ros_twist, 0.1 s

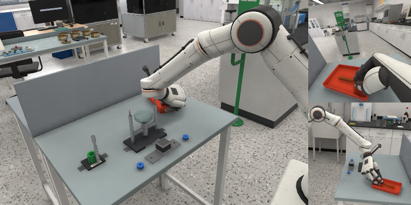R 755 -183 34, 57 -31 -76, -49 -87 -2, 2, tips 20 53 177, 33 70 178, 9 81 180, -14 61 79, -31 59 72. Base. Camera 136 623 574, 58 -67 -47, -77 -63 -5

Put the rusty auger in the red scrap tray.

twist: {linear: {x: -0.003, y: 0.002, z: -0.010}, angular: {x: 0.23, y: 0.08, z: -0.01}}
gripper: {position: 0.000}
thumb: {thumb_x: 0.000, thumb_y: 0.000, thumb_z: 0.000}
index: {index_x: 0.000, index_y: 0.000, index_z: 0.000}
middle: {middle_x: 0.000, middle_y: 0.000, middle_z: 0.000}
ring: {ring_x: 0.000, ring_y: 0.000, ring_z: 0.000}
little: {little_x: 0.000, little_y: 0.000, little_z: 0.000}
cmd_vel: {linear: {x: 0.000, y: 0.000}, angular: {z: 0.00}}
